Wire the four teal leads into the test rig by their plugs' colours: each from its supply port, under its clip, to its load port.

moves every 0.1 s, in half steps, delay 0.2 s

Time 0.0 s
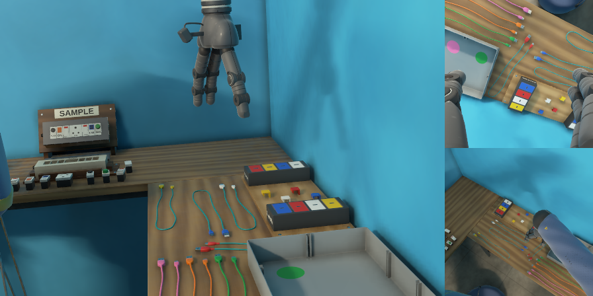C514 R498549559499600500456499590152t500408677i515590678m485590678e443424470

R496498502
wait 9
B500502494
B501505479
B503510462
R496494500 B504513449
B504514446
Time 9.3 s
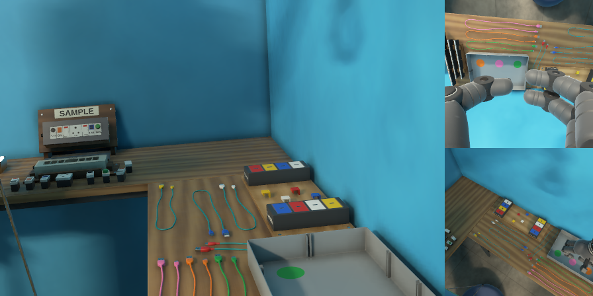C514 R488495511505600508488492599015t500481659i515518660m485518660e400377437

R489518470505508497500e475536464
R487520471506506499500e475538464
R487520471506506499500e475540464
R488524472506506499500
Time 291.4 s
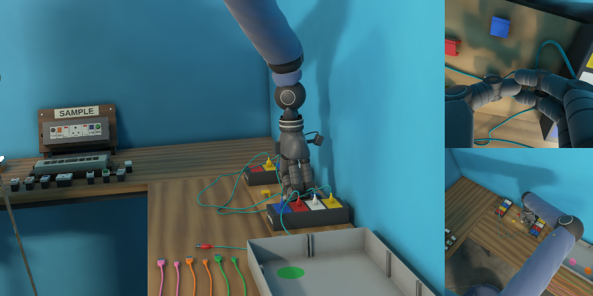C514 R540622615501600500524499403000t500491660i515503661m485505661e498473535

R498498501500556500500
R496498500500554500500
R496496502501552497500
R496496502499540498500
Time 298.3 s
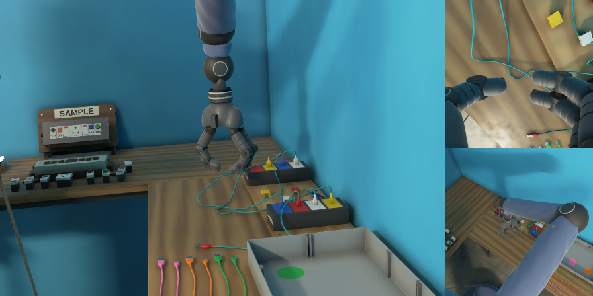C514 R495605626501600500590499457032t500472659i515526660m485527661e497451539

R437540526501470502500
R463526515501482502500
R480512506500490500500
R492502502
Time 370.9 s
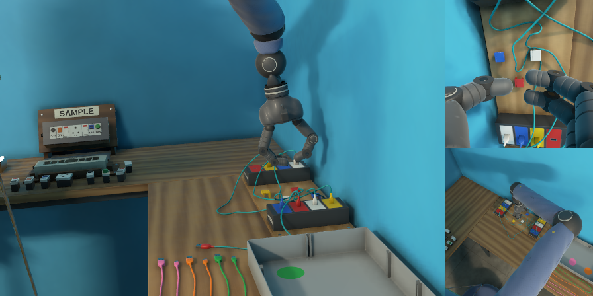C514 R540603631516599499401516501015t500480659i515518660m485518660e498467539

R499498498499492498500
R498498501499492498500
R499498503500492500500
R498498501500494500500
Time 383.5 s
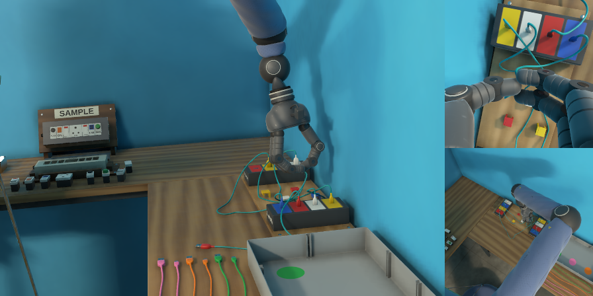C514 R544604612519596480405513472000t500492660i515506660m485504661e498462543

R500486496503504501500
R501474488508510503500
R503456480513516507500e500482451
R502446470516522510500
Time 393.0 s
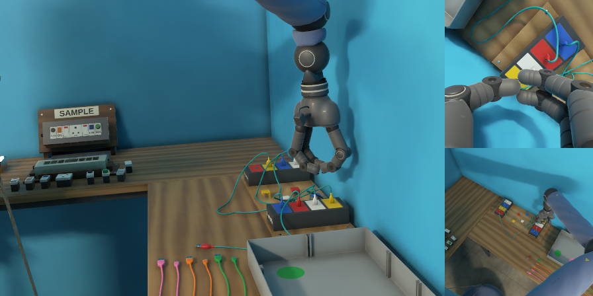C514 R550596586507600501421505561000t500489659i515509660m485510660e492467499

R419536596487416497500
R424542593487416497500
R428550587487418497500
R433550579487424497500e509512597
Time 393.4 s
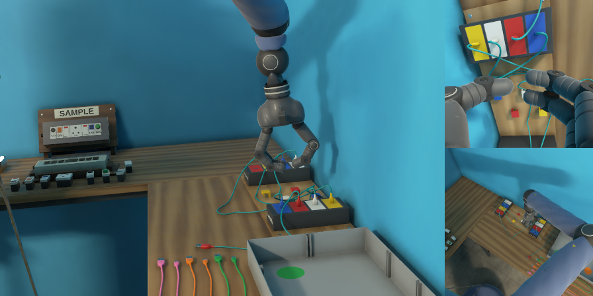C514 R536599604511599498401511510014t500481659i515518660m485517660e496463515

R447538559490442498500e505508576
R466524540493464499500
R482510518497482499500
hold
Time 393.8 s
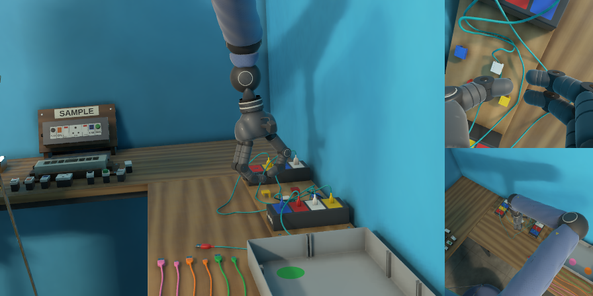C514 R523610620514599496410511457015t500481658i515518660m485518660e498464534

hold
hold
R511518481501500497500t500498500i500501500m500502500
R523538461503500496500
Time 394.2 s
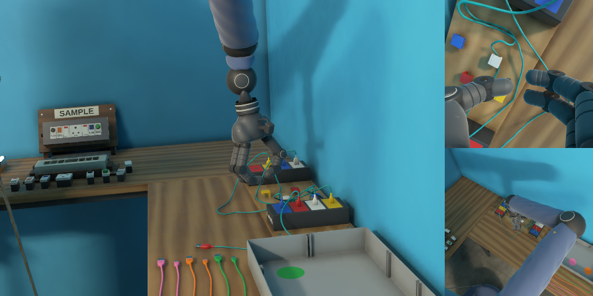C514 R521612622515599496414511450015t500481658i515518660m485518660e498465536

R525548456503500496500t500499500
R519544468503500496500i500501500
R510540484501500497500
R506532495
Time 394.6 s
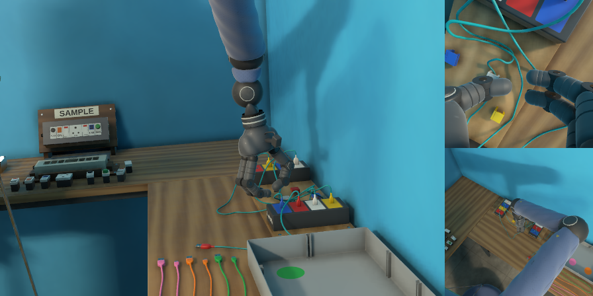C514 R525620616517599497415513450018t500479658i515519660m485519660e498469531

R503518501
R498506501
hold
Rt500504500i500496500m500496500
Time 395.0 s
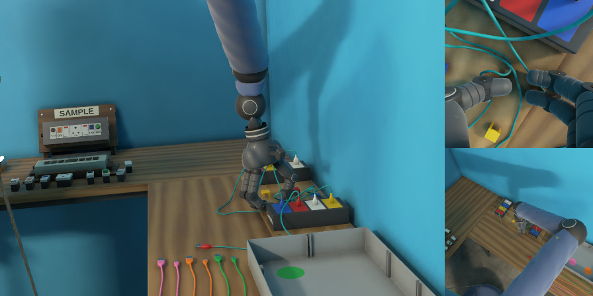C514 R527626614517598497415514450018t500479658i515519660m485520660e497474531

Rt500505500i500495500m500495500
Ri500495500
Rt500504500i500495500m500495500
Ri500495500m500495500
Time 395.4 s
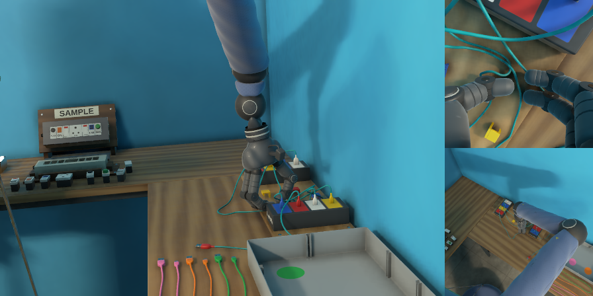C514 R527626614517598497415514450011t500483658i515516660m485516660e497474531

Rt500503500i500495500m500495500
Rt500503500i500495500m500495500
Rt500504500i500495500m500495500
Rt500504500i500495500m500495500
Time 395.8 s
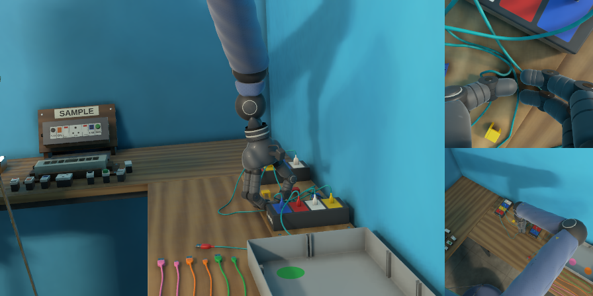C514 R527626614517598497415514450002t500486659i515510660m485511660e497474531

Rt500504500i500495500m500495500
Rt500505500i500496500m500495500
hold
Rt500501499i500499499m500498499
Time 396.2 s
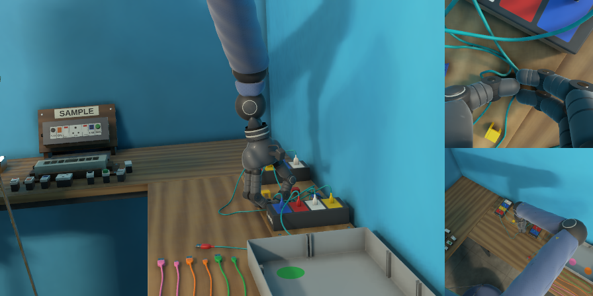C514 R527626614517598497415514450000t500490659i515505661m485507661e497474531

Rt500503497i500496498m500496497
Rt500504497m500495497
Ri500496498
hold
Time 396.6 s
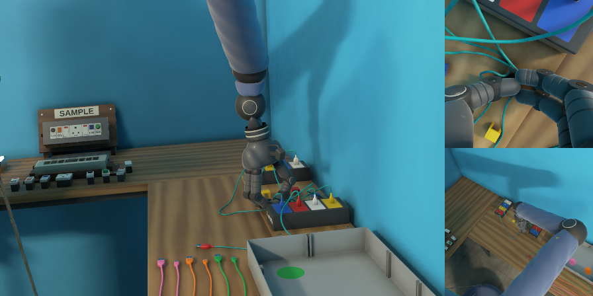C514 R527626614517598497415514450000t500491660i515504661m485505661e497474531

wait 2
R498490501e500496504
R498482501e501486502
R499470503
R496464502
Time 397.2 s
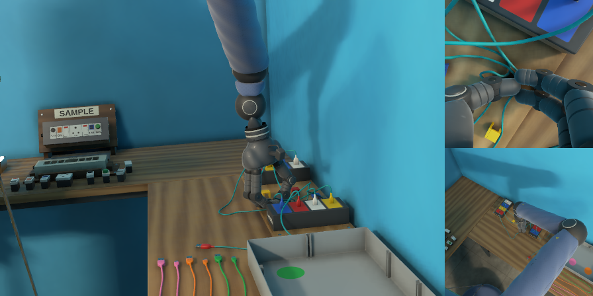C514 R527626614517598497415514450000t500491660i515504661m485505661e497474531

R498470501
R498488501
hold
R497498504
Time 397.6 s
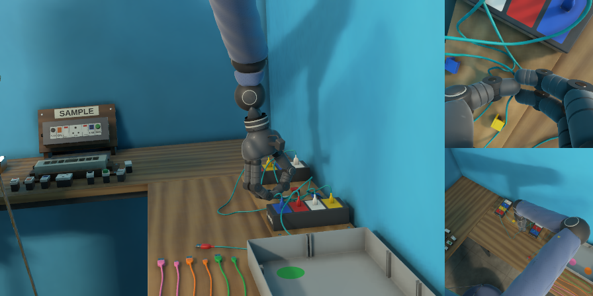C514 R527620614518598498415514450000t500491660i515504661m485505661e498469530

hold
hold
R496488497501504502500
R499478494499508503500
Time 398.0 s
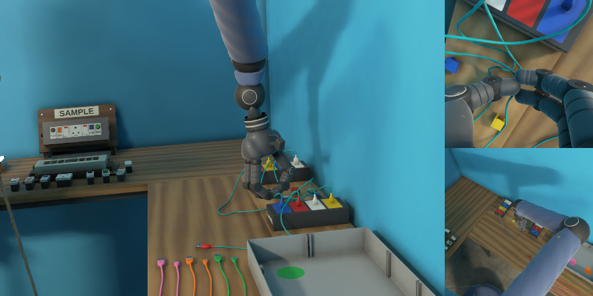C514 R527620614517598497415514450000t500491660i515504661m485505661e498469530

R499464489500514504500
R497456486500520509500
R500450482500524509500
R504450482500528509500
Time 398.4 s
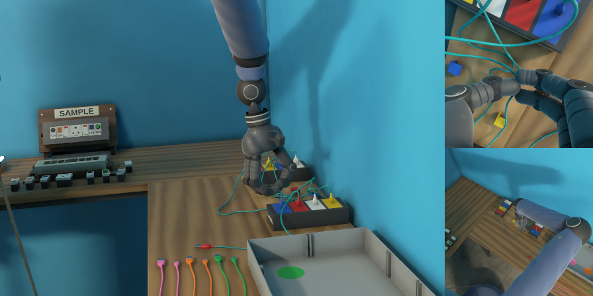C514 R527616613515599497412512455000t500491660i515504661m485505661e497467528

R511456486499532507500
R519464488498536505500
R527474491497538504500
R536482495496538502500e505502522
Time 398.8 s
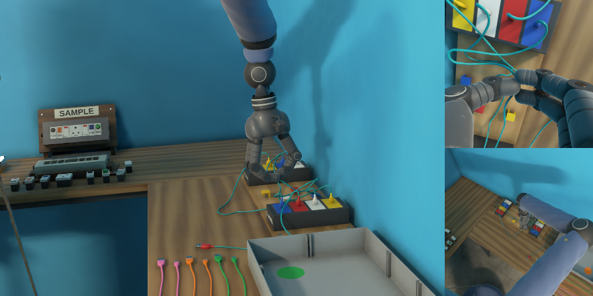C514 R528606609508600495404507474000t500491660i515504661m485505661e497464523

R541492501495534498500
R541496506495530496500
R530500505495522496500
R521496501496514497500
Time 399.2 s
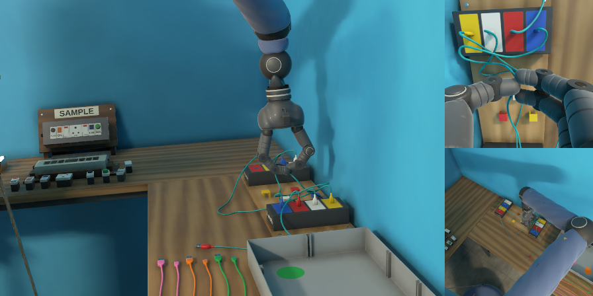C514 R536603607505599491400505500000t500491660i515504661m485505661e497463527

R508496503498506496500
R501496502
hold
hold
